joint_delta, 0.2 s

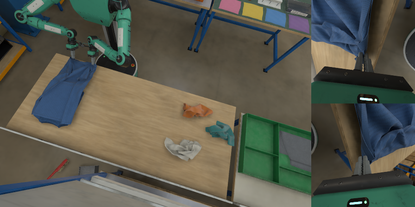R joints 58 48 -109 138 9 -86 11, 390 -171 851, 57 1 -82, 82 2 57, 3. L joints 64 19 -112 127 20 -100 26, 392 31 850, 58 2 -81, -81 -1 -58, 5. Torso joints 696. Base. Camera 1107 761 2123, -38 -4 -93, -30 95 8

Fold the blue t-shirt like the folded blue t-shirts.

R493499496499490499503503 L495499495500493498503495 B500500500
